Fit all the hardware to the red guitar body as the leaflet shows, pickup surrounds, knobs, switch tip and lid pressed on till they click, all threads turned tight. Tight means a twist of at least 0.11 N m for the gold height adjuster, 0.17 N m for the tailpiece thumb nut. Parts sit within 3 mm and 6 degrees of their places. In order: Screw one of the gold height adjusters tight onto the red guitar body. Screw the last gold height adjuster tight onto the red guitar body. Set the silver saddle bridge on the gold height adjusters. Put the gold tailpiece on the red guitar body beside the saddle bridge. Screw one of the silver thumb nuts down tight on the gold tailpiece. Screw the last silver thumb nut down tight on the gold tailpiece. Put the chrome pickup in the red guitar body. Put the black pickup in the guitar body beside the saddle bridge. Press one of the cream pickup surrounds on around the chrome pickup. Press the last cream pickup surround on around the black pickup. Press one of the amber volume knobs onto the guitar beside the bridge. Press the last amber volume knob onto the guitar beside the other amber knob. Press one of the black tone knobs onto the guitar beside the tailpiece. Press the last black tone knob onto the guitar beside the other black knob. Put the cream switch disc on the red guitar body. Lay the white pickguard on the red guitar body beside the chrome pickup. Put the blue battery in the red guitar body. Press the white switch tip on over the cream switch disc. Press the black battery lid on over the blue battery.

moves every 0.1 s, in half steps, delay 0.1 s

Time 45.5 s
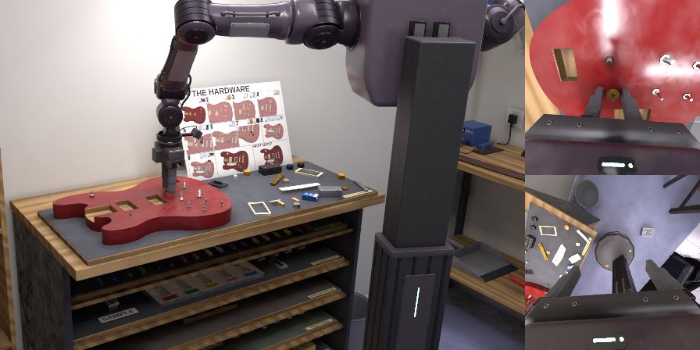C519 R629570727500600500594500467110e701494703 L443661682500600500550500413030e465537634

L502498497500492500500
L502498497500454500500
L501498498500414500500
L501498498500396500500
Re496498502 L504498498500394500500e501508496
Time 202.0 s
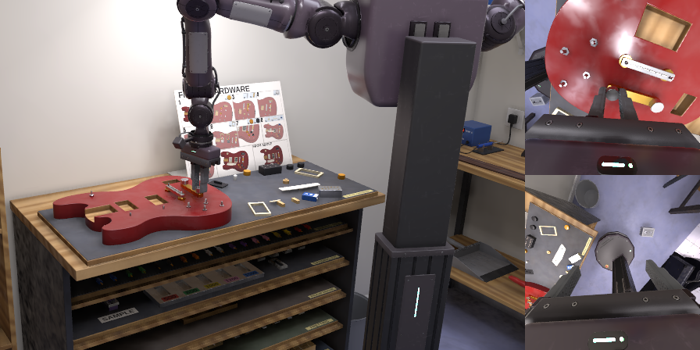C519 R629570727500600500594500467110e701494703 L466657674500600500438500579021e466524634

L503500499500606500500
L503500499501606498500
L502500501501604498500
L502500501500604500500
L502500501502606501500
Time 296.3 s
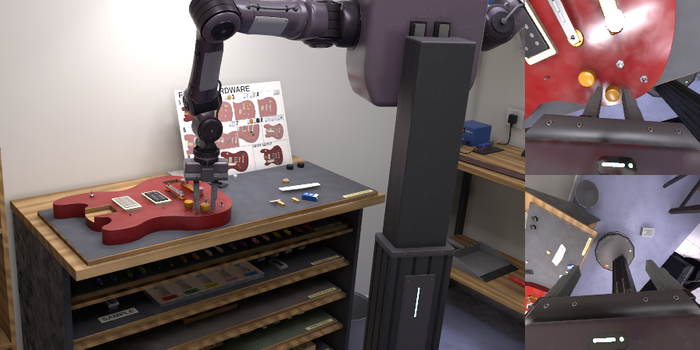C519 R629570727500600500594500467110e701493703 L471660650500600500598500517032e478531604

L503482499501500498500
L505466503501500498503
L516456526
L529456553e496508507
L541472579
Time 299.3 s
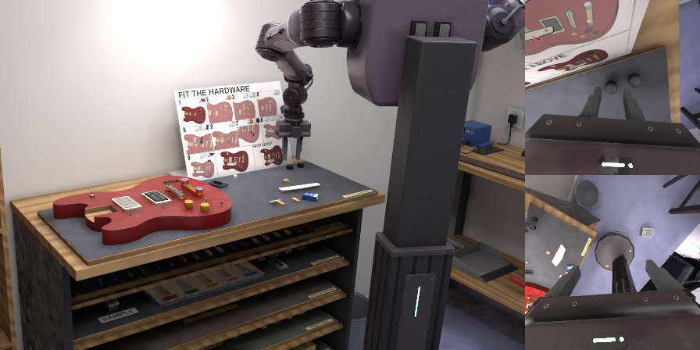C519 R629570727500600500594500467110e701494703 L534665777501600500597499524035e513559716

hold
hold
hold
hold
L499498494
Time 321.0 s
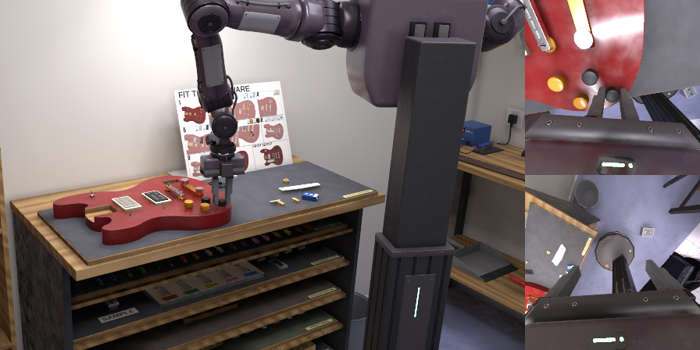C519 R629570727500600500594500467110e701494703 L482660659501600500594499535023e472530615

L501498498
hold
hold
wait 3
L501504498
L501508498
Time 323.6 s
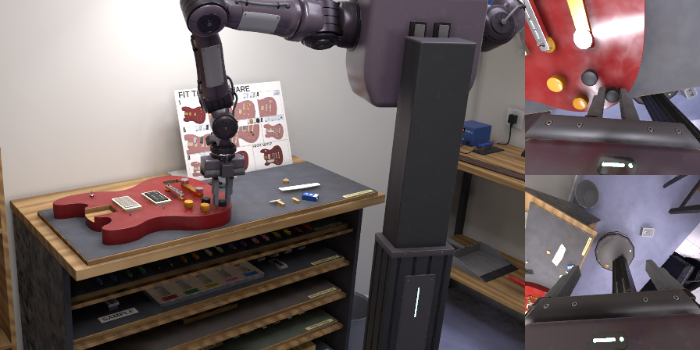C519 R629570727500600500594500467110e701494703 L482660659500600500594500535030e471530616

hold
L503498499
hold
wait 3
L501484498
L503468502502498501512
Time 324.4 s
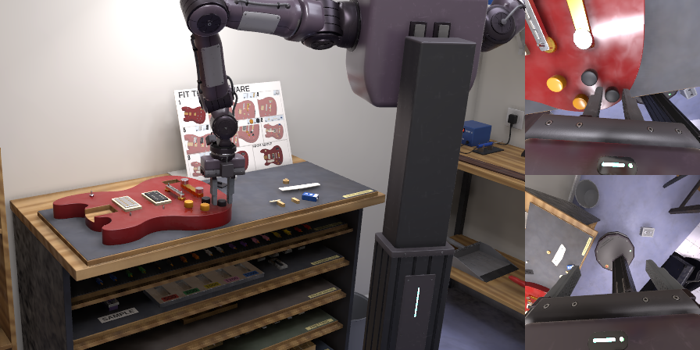C519 R629570727500600500594500467110e701494703 L482660659501600499594500535032e472529615

L519458518498494499500
L541456540493492496500
L558470564486484493500
L568488578481476489500
L574498584479474488500
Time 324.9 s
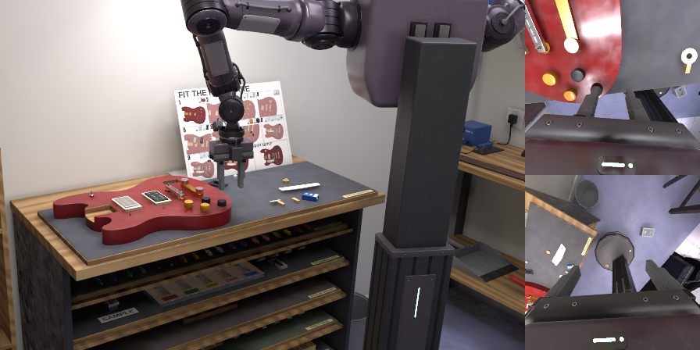C519 R629570726500600500594500467110e701494703 L492651670505600493590499544044e468535625

L575502582478476490500
L576504580477476492500
L575508578477474492500
L566520567480478494500e515542621
L552532552485484494500
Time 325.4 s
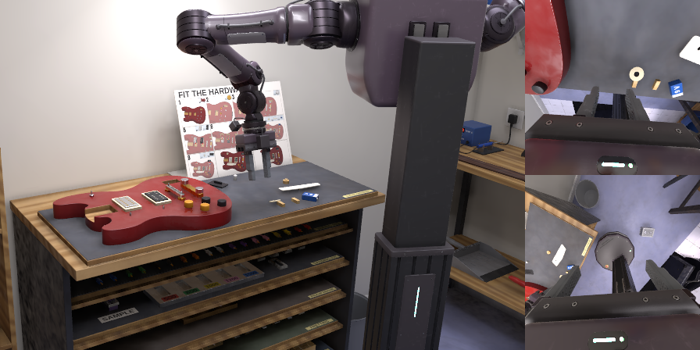C519 R629570727500600500594500467110e701494703 L511653693518595475576502564044e465550660

L531534533492490497500
L513530513
L503516499
hold
hold
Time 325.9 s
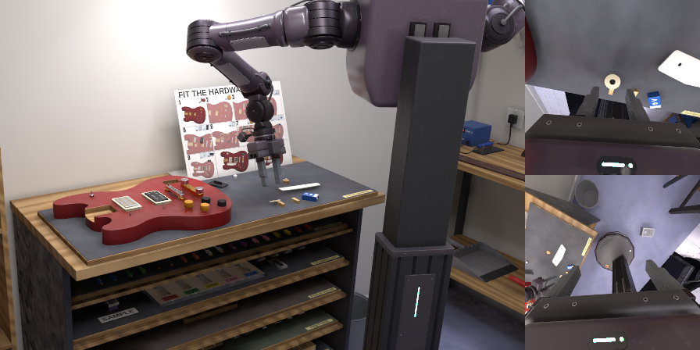C519 R629570727500600500594500467110e701494703 L517660699521593471573505569044e468554668

hold
L504514498
L507530493
L509540487501500503500
L511542488
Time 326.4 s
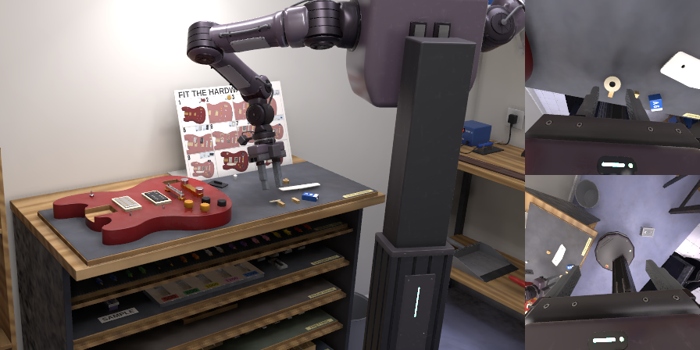C519 R629570727500600500594500467110e701494703 L518666698521593471573505569044e469557669

L508534488
L507522490
L504510493
hold
hold
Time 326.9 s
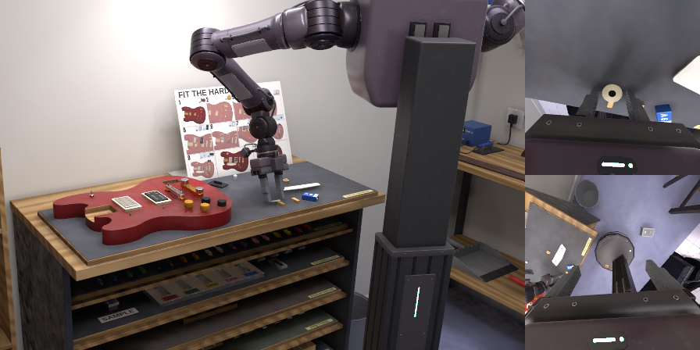C519 R629570727500600500594500467110e701494703 L519671696520594471572505569044e470559670

L501498498500500500484
hold
hold
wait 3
L501500498502500501494
hold
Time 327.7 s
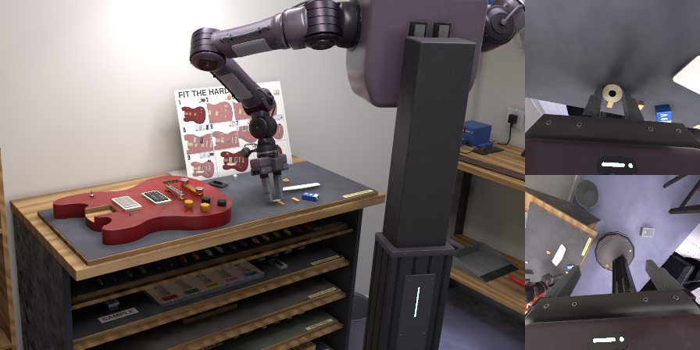C519 R629570727500600500594500467110e701494703 L519671696520594471572505569032e470559670

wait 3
L499500497
hold
hold
L499484497
L498464496
L495436497500498500500
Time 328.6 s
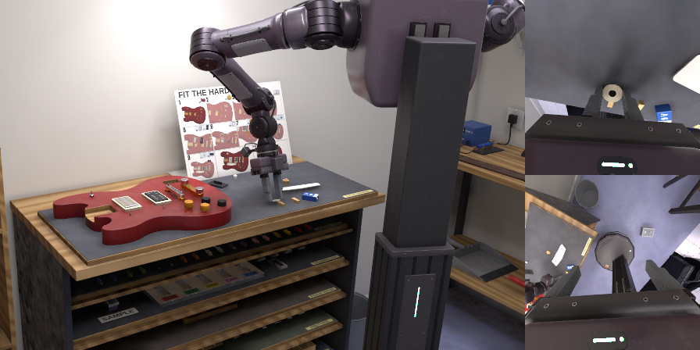C519 R629570727500600500594500467110e701494703 L519669696520594472572505569032e469557669

L487418494499494502500
L459420489497480508500
L427436482495464514500
L408462479499454516500
L399482475498450518500
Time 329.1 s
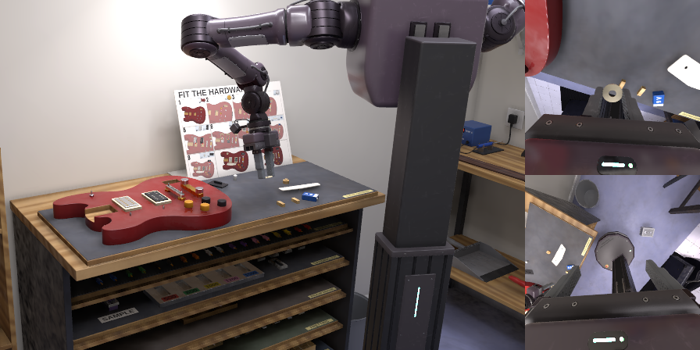C519 R629570727500600500594500467110e701494703 L507650693518595475557511582032e464547652

L397494474498450518500
L398500476499450516500
L399500478499450516500
L400498476500450517500
L400498476502450516500
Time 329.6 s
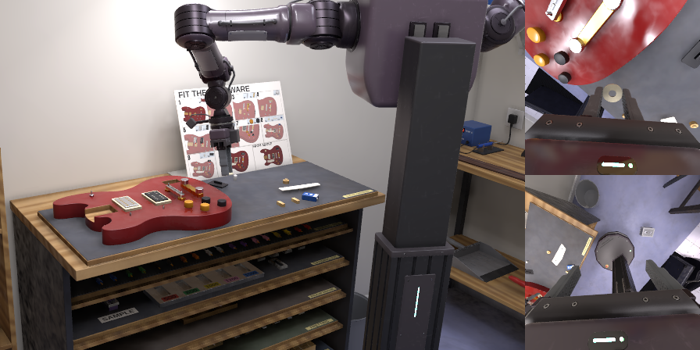C519 R629570727500600500594500467110e701494703 L478649687514597481510518598032e464541638

L399500475500448514500
L399500475500448514500
L399498478503450514500
L400498476504450512500
L400498476504448512500
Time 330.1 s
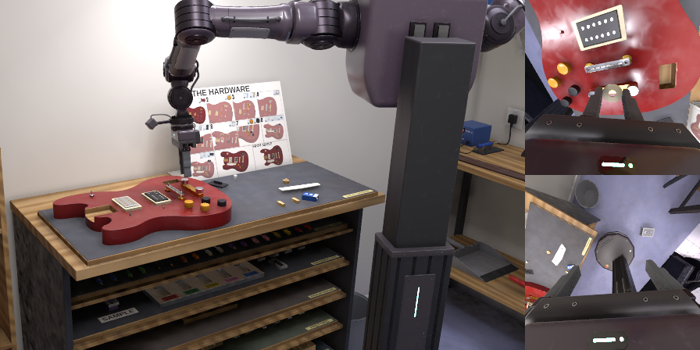C519 R629570727500600500594500467110e701494703 L450650680510599488460515591032e465538632

L400498476504448512500
L400498476503448509500
L400498476503450509500
L399498478505450511500
L399498478506448509500
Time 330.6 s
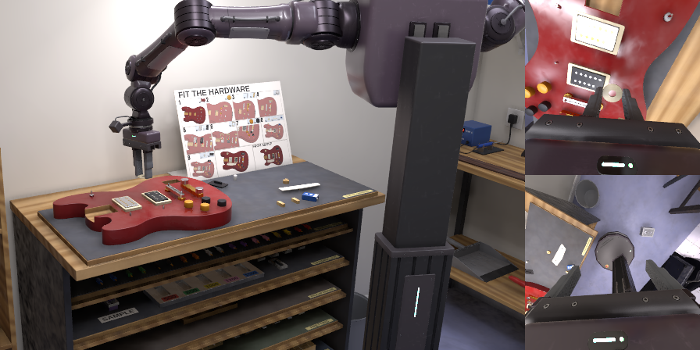C519 R629570727500600500594500467110e701494703 L421650674505600495420507560032e465540636

L403500475504450508500
L412504477504460505500e499536572
L421510478504472505500e502546586
L437512489504484505500e511554580
L467522492501494503500e516558559
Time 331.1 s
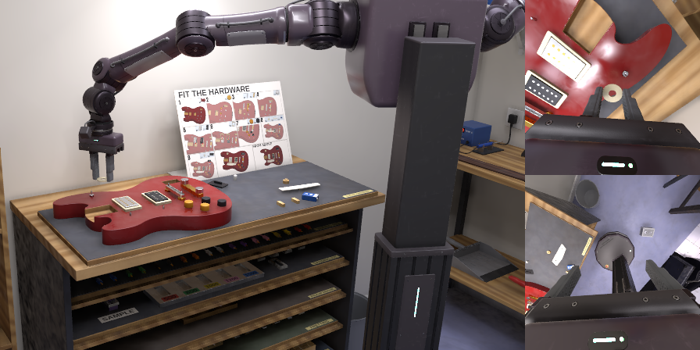C519 R629570727500600500594500467110e701494703 L395652668501600501403501526031e465551655

L489516495e513542531
hold
hold
hold
hold
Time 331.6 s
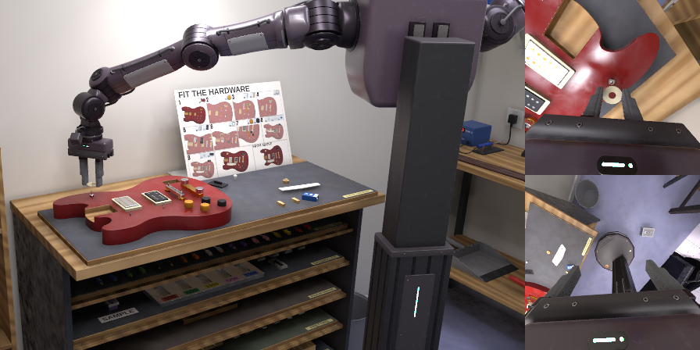C519 R629570727500600500594500467110e701494703 L393655668500600501403500526031e467556658

hold
hold
L507496500
hold
hold
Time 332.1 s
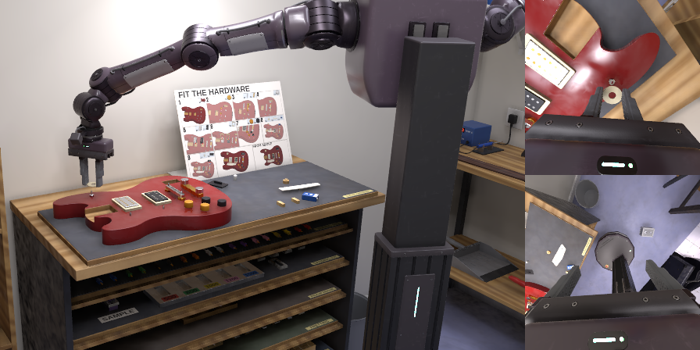C519 R629570727500600500594500467110e701494703 L393655668500600500403500526031e466556658

hold
hold
hold
L503500495
L502502489
L502502487
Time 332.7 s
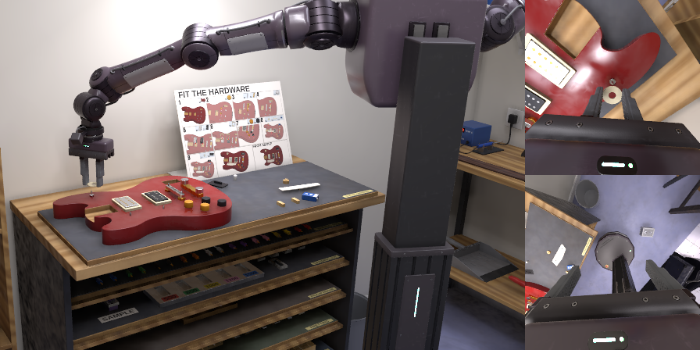C519 R629570727500600500594500467110e701494703 L393655667500600500403500526031e467556658

L502502487499500502500
L502504489
L502504489
L504504491
L504506493
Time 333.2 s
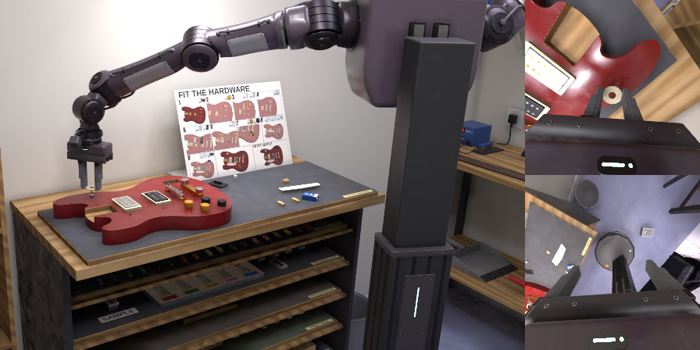C519 R629570727500600500594500467110e701494703 L393657665500600500403500526031e467557657

L504508498
L504508498
L504508498
L504508498
L504508498
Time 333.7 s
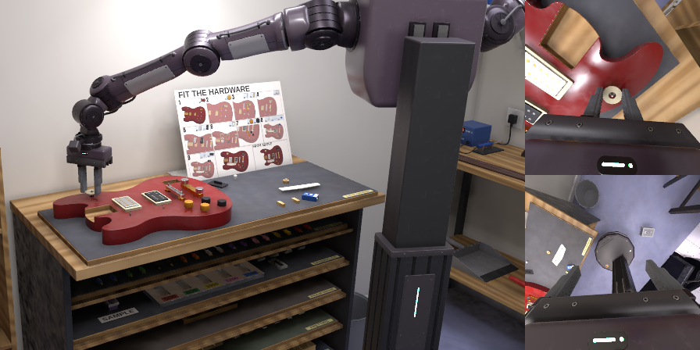C519 R629570727500600500594500467110e701494703 L393660664500600500403500526031e468561658

L503506499
L506506499
L504504498
L504502498e502504501
hold
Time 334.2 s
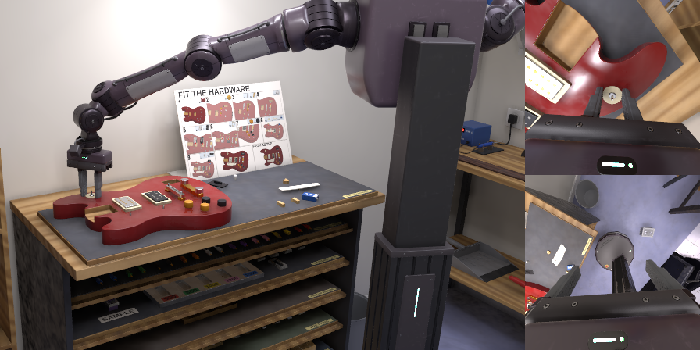C519 R629570727500600500594500467110e701494703 L393662664500600500403500526031e469563658

hold
L504500498500500500510
hold
hold
hold
hold
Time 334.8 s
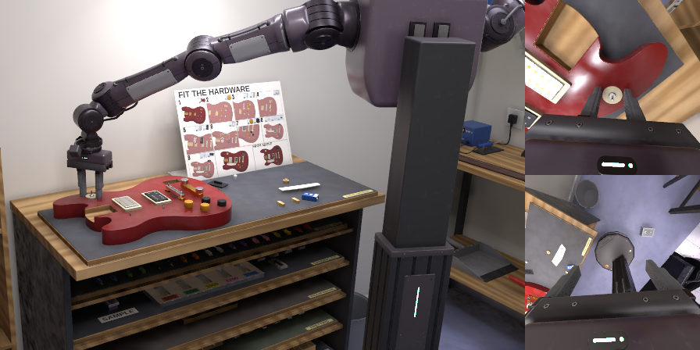C519 R629570727500600500594500467110e701494703 L393662664500600500403500526040e469563658

L503500499
hold
hold
L504480498
L507462500500500500513
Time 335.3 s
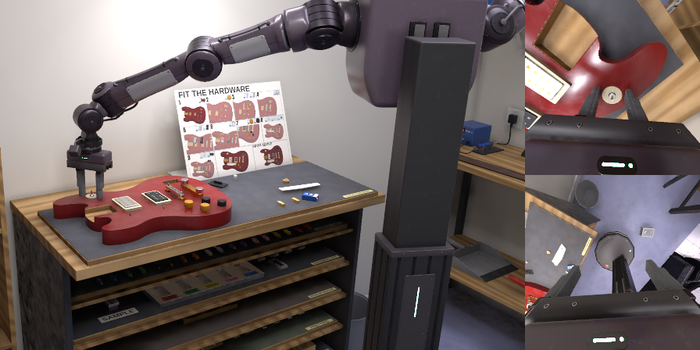C519 R629570727500600500594500467110e701494703 L393662664500600500403500526041e468562658

L527452506
L557450519500502500500
L577458528500508500500
L589478533500512500500
L596492541498514499500
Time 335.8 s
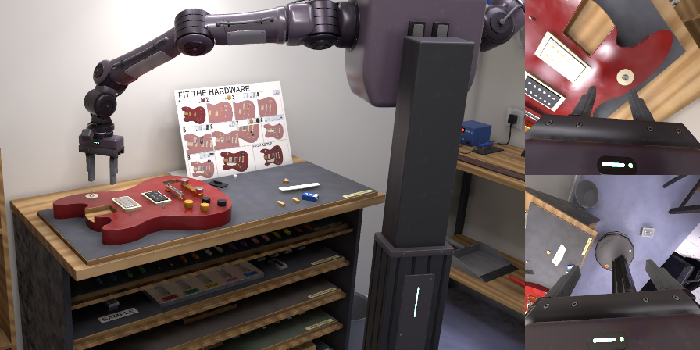C519 R629570727500600500594500467110e701494703 L405651669499600500404499529054e464542639

L604498546499514497500
L609500550501516498500
L613500547500516500500
L616498547500516500500
L614496546501518498500
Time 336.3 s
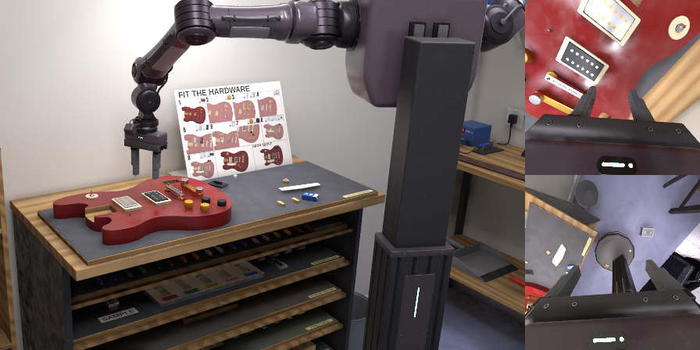C519 R629570727500600500594500467110e701494703 L434651683499600499410500543054e466537631

L613498547501518498500
L613500547501516498500
L613500547500516500500
L613498547500516500500
L613498547498518499500
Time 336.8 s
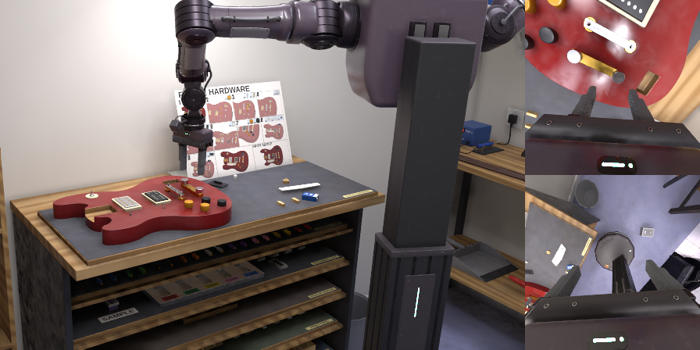C519 R629570727500600500594500467110e701494703 L465651696499600500418499557054e465540636

L613498547500518500500
L613498547501516498500
L613498547501516498500
L613498547500516500500
L613500547500516500500e514532597
